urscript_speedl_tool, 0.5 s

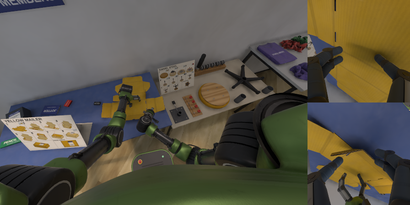R -48 824 342, -12 93 35, -54 23 -81, 68, tips 0 -43 144, 12 42 145, -12 42 144. L -169 867 496, 37 90 24, -86 43 -26, 68, tips 0 43 143, 12 -42 144, -12 -42 144. Base. Camera 903, 0 87 49, 100 0 0

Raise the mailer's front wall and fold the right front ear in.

speedl(in_tool([0.003, -0.003, 0.002, 0.00, 0.00, 0.00]), a=5) # right
rq_move(118) # right
set_thumb([0.000, 0.000, 0.000]) # right
set_index([0.000, 0.000, 0.000]) # right
set_middle([0.000, 0.000, 0.000]) # right
speedl(in_tool([0.000, 0.000, 0.000, 0.00, 0.00, 0.00]), a=5) # left
rq_move(105) # left
set_thumb([0.000, 0.000, 0.000]) # left
set_index([0.000, 0.000, 0.000]) # left
set_middle([0.000, 0.000, 0.000]) # left
set_base([0.000, 0.000, 0.000])
